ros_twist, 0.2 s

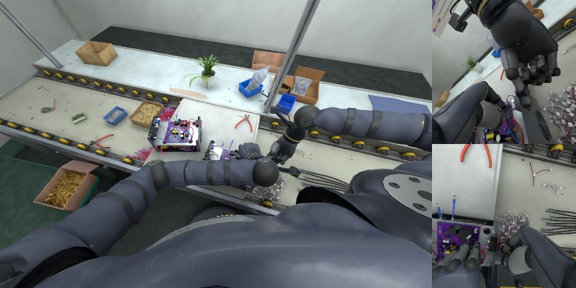R 288 -253 200, -43 72 -54, 24 -49 -84, 0, tips 10 43 121, 19 49 125, 6 44 68, -10 42 60, -21 40 55. L 324 -198 183, 11 7 -99, -95 30 -8, 0, tips 15 -39 124, 17 -50 125, 6 -45 63, -11 -43 56, -22 -42 51. Base. Head -13 60. Camera 115 -16 730, 49 -11 -86, -23 -97 0

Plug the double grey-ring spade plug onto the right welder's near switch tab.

right_twist: {linear: {x: 0.000, y: 0.000, z: 0.000}, angular: {x: 0.00, y: 0.00, z: 0.00}}
right_gripper: {position: 0.000}
right_thumb: {thumb_x: 0.000, thumb_y: 0.000, thumb_z: 0.000}
right_index: {index_x: 0.005, index_y: 0.002, index_z: 0.002}
right_middle: {middle_x: 0.000, middle_y: 0.000, middle_z: 0.000}
right_ring: {ring_x: 0.000, ring_y: 0.000, ring_z: 0.000}
right_little: {little_x: 0.000, little_y: 0.000, little_z: 0.000}
left_twist: {linear: {x: -0.006, y: -0.010, z: 0.000}, angular: {x: 0.00, y: 0.00, z: 0.00}}
left_gripper: {position: 0.000}
left_thumb: {thumb_x: 0.000, thumb_y: 0.007, thumb_z: 0.006}
left_index: {index_x: -0.001, index_y: -0.012, index_z: 0.004}
left_middle: {middle_x: 0.000, middle_y: 0.000, middle_z: 0.000}
left_ring: {ring_x: 0.000, ring_y: 0.000, ring_z: 0.000}
left_little: {little_x: 0.000, little_y: 0.000, little_z: 0.000}
cmd_vel: {linear: {x: 0.000, y: 0.000}, angular: {z: 0.00}}
head: {pan: 0.00, tilt: 0.00}
